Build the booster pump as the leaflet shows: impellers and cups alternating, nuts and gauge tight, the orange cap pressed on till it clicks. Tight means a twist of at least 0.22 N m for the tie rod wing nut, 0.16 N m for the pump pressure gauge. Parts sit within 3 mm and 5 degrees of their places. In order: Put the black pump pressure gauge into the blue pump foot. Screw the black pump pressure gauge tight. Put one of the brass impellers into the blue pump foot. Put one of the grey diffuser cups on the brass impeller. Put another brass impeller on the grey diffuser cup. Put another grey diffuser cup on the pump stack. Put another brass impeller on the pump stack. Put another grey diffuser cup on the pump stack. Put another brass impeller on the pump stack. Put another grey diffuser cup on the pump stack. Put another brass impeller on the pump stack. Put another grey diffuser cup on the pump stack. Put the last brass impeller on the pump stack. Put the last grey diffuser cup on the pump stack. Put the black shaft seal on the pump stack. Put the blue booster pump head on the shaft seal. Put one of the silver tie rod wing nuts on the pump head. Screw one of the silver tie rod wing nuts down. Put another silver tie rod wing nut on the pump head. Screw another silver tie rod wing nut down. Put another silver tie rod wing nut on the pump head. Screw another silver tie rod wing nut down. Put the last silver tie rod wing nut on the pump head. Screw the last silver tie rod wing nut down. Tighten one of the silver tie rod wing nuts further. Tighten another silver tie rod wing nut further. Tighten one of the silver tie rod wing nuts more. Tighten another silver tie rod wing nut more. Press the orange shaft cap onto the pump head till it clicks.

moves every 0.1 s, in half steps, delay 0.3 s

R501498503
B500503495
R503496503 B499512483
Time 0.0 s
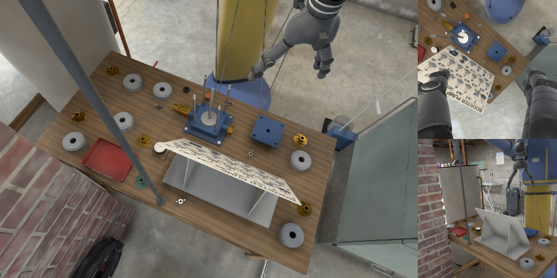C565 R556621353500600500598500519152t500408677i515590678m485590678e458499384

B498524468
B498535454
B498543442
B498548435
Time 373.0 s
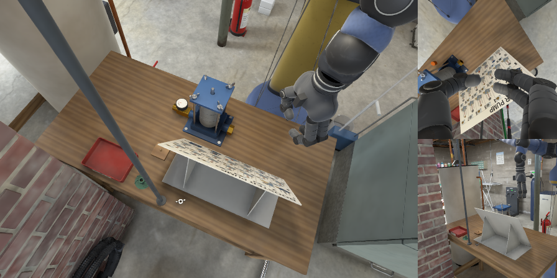C565 R558639323501600501537500407023t500476659i515522660m485522660e501514407

R391498448e504516489
R389498448e511516483
R389496448e516520476
R391498448e523522468
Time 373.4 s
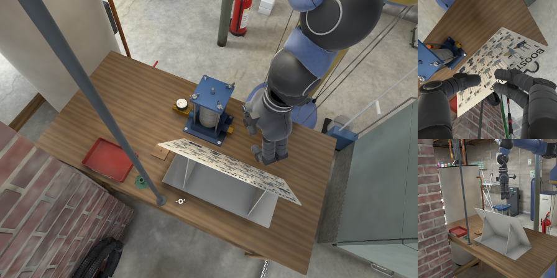C565 R533639311501600501538501407023t500476659i515522660m485522660e499516408

R397504450
R404512453
R422532462
R443554470
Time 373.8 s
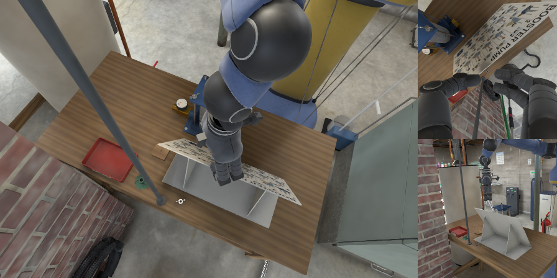C565 R507639299501600501538501407023t500476659i515522660m485522660e502519404

R466582483e515588467
R486602492
R496618499
R502624501
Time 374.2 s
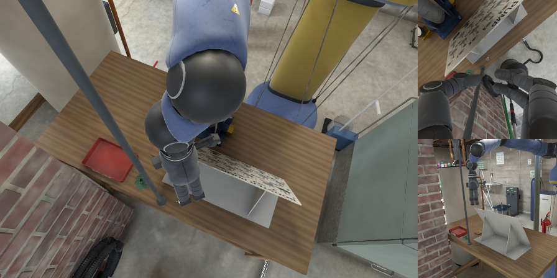C565 R489647290501600501538501408023t500476659i515522660m485522660e508528395

R507626503e517612479
R508626501
R507626503
R507618503
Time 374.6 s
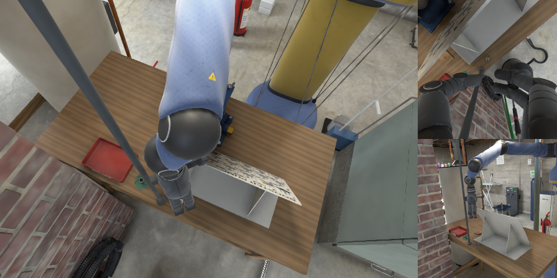C565 R486672289500600501538501407024t500476659i515522660m485522660e510547391

R508602501
R507580503
R507552503
R505530504
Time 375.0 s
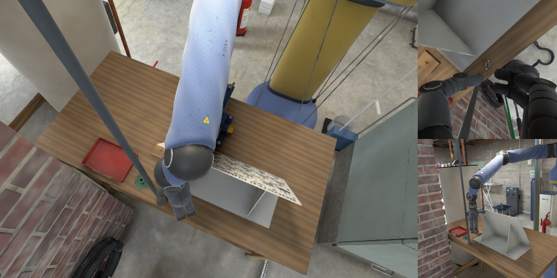C565 R486699288500600501538501408024t500476659i515522660m485522660e515569387

R506512502
hold
hold
hold
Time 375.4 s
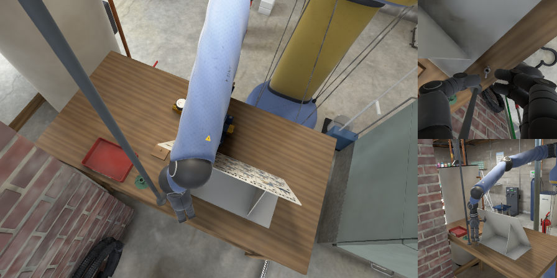C565 R486712288500600501538501408024t500476659i515522660m485522660e521580385

hold
hold
R506496507
R507494509
hold
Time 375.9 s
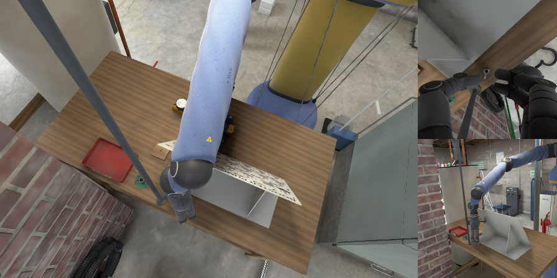C565 R486713288500600500538500408024t500476659i515522660m485522660e521580385

hold
hold
R502498505500494500500
R500498504500488500500
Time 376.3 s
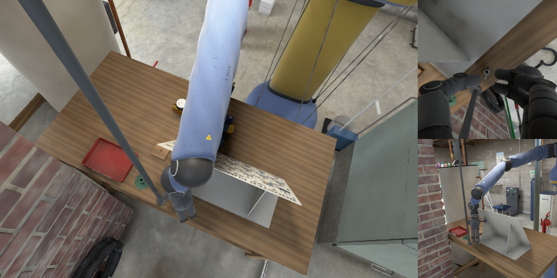C565 R487713288500600500538500408024t500476659i515522660m485522660e520579385

R500496504500486500500
R500494504500484500500
R500496506498484499500
R502496507498486499500
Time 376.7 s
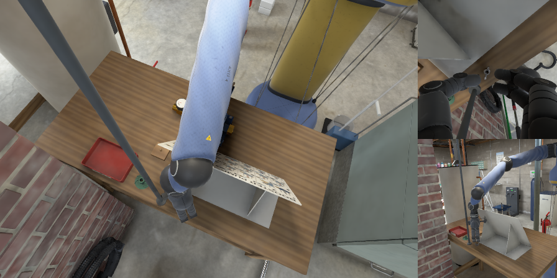C565 R487713288500600500544500410024t500476659i515522660m485522660e520580385

R502496507500492500500
hold
R503498503
hold
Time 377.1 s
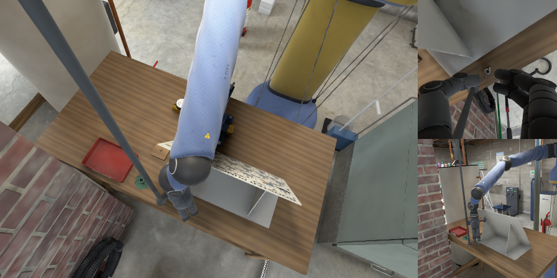C565 R486713289500600500553500415024t500476659i515522660m485522660e519578386

hold
R504502506
R505510504
R503526503
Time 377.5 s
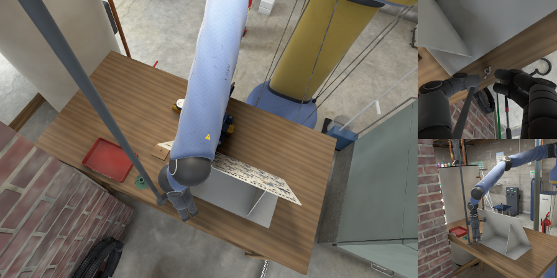C565 R486713289500600500553500416024t500476659i515522660m485522660e519579386

R503538503
R503544503
R501540503
R505528504
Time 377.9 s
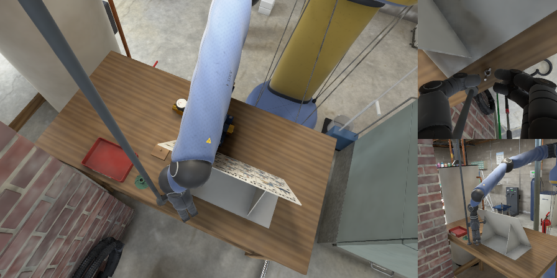C565 R486717289501600500554500416024t500476659i515522660m485522660e522582385

R507514505499500502500
R503504508
hold
hold
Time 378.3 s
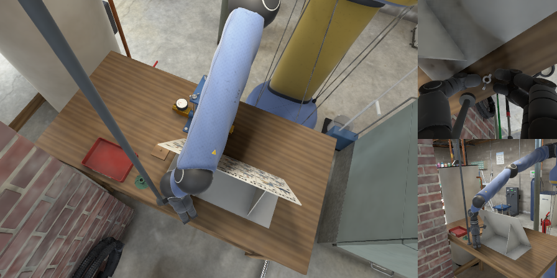C565 R486725288501600500554500416023t500476658i515522660m485522660e532593382

Rt500504501i500496501m500497501
Rm500496501
Rt500504500i500495500m500496500
Rt500503500i500495500m500495500
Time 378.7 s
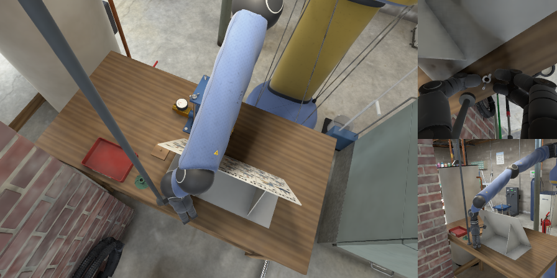C565 R486725288500600500554500416023t500476658i515522660m485522659e533595381

Rt500503500i500495500m500495500
Ri500496501
Rt500503501i500496501m500496501
Rt500498501i500501501m500496501
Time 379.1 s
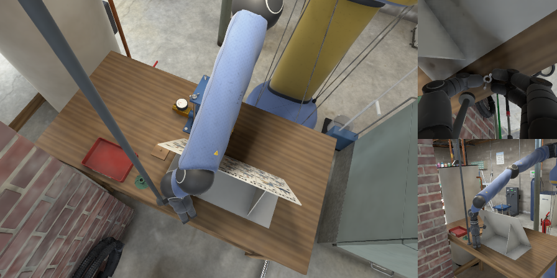C565 R485725288500600500554500416013t500481658i515516659m485517659e533595381

Rm500496500
Rm500495500
hold
Rt500501500i500499500m500501500
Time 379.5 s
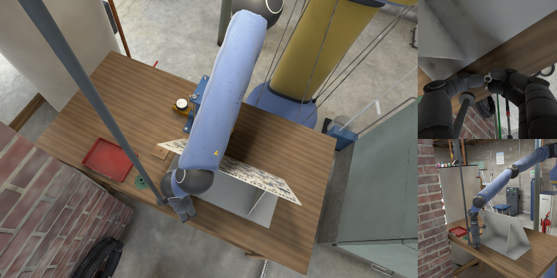C565 R485725288500600500554500416008t500482658i515514660m485512660e533595381

Rt500504499i500498499m500501500
Rt500506498i500496498m500499499
hold
Rt500505498i500495498m500497499
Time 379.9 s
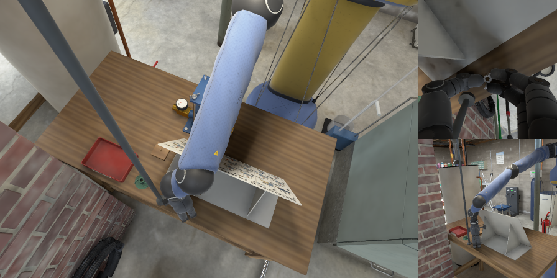C565 R485726288500600500554500416007t500482658i515514659m485509659e533595381

hold
R507494511
R507482511
R505458508
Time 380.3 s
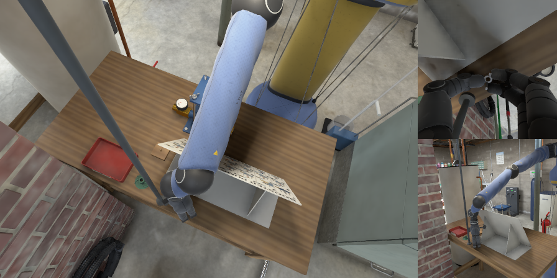C565 R485726288500600500554500416005t500484657i515514659m485509659e533595381

R503432508
R505410510i500494498
R505392510
R503380508
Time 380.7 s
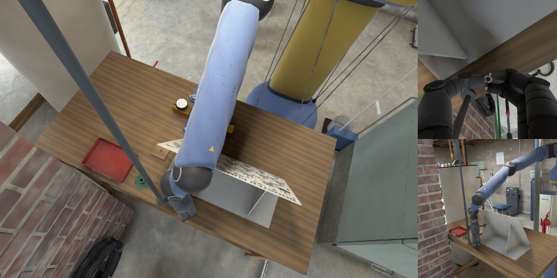C565 R486720288500600500554500416005t500484657i515514659m485509659e528589383

R505376504
R503374503
R503374503
R502372505e500432500
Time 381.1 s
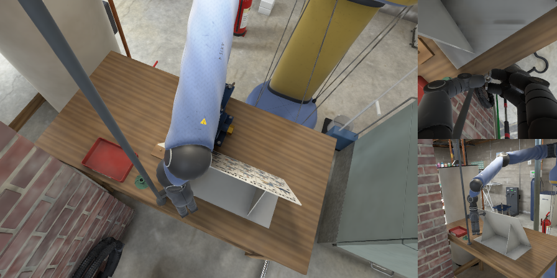C565 R486697288499600499553500416005t500484657i515514660m485509659e513570389

R502374505503498499500e503430497
R506380513503492499500e500434504
R508392524503486499500e492438514
R511418545503472499500
